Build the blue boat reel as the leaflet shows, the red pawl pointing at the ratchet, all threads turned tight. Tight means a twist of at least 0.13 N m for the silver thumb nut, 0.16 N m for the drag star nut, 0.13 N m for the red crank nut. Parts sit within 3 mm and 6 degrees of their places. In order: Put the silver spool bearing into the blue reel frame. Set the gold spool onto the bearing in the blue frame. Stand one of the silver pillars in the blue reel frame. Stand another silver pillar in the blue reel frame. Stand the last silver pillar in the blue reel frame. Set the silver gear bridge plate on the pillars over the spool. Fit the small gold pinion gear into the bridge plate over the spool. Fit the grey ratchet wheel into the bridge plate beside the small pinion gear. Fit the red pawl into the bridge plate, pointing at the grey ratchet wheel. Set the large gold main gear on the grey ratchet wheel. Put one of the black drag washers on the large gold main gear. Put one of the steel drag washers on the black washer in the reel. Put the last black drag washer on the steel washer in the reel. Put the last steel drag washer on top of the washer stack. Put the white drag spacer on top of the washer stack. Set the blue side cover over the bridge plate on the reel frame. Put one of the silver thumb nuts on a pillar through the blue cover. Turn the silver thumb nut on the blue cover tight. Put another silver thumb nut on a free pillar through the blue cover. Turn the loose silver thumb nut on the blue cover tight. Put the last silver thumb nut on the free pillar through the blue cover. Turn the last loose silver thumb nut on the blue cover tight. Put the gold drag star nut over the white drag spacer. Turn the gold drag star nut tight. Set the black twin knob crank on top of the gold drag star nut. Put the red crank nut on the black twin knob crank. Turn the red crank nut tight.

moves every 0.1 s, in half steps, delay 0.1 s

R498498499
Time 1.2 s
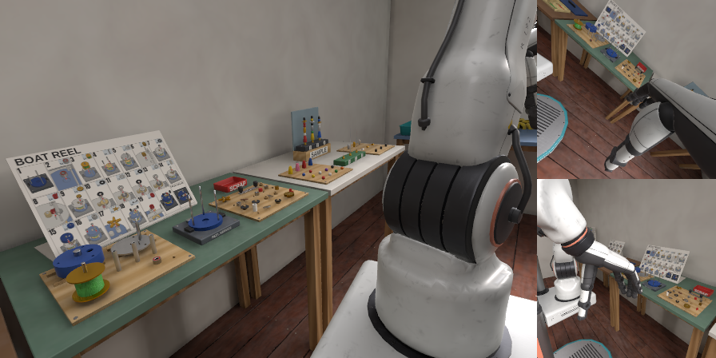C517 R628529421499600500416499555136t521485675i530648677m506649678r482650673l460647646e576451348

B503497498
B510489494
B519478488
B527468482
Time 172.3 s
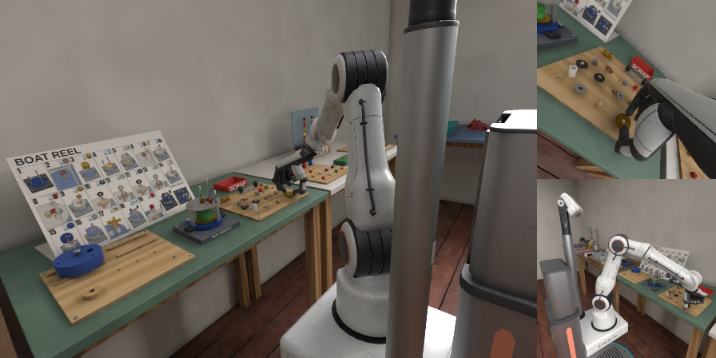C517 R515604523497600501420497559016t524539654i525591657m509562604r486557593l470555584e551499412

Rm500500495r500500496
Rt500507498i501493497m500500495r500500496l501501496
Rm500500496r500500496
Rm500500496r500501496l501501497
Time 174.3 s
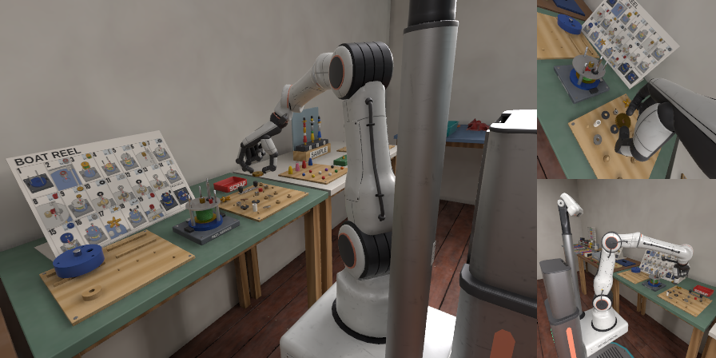C517 R483572500497600500402497518017t524540655i524591657m509564589r485560579l469559572e547496401

R418460441498468501500
R418464443498468501500
R416466444497468503500
R413470441497466503500
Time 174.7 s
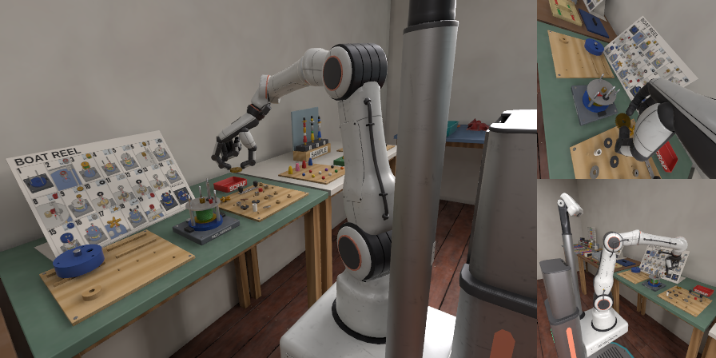C517 R464564488497600499400497494017t524540655i524591657m509564589r485560579l469559572e544496402

R418478443499468502500
R426490449499470502500
R442502459499476502500
R465516475498486501500
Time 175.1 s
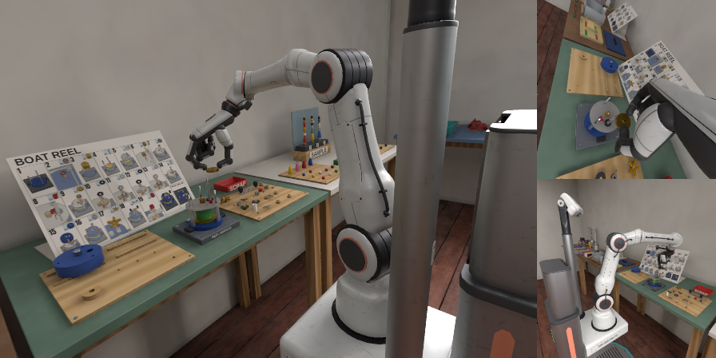C517 R448561477498600499404497472017t524540655i524591657m509564589r485560579l469559572e538498406

R484520488499494502500
R497512497
hold
hold
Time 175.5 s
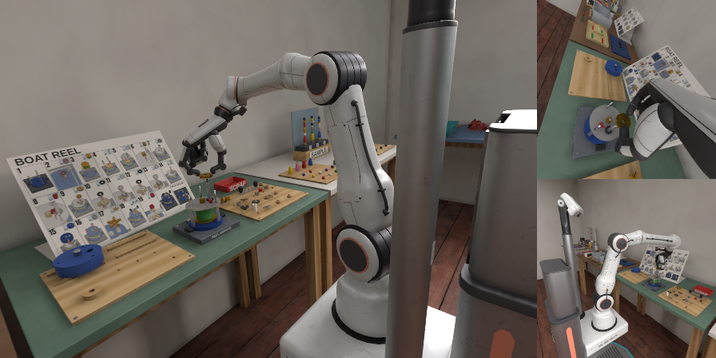C517 R446564475497600498405497470017t524540655i524591657m509564589r485560579l469559572e537498407

hold
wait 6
R504498499
hold
hold
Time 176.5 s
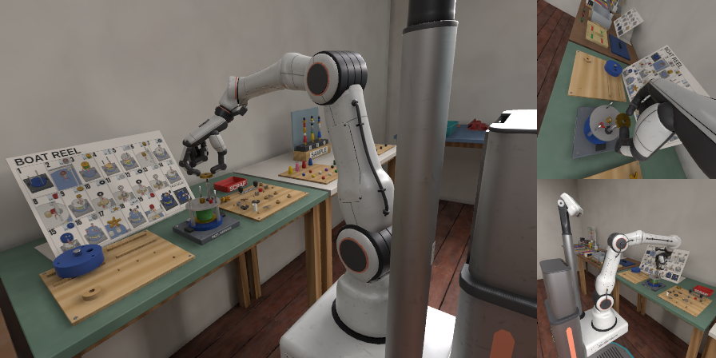C517 R446564475497600498405496470017t524540655i524591657m509564589r485560579l469559572e537498407

hold
R501502498
R501506498503500503500
R501508498
R502508499502500501500
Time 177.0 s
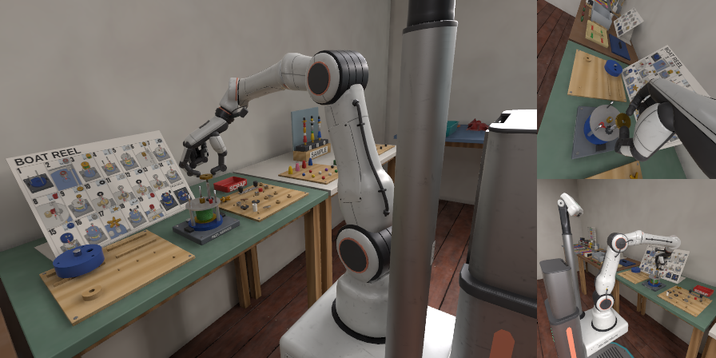C517 R446566475495600499405495470017t524540655i524591657m509564589r485560579l469559572e538498406

R502510499
R502510499
R502508499
R501508498
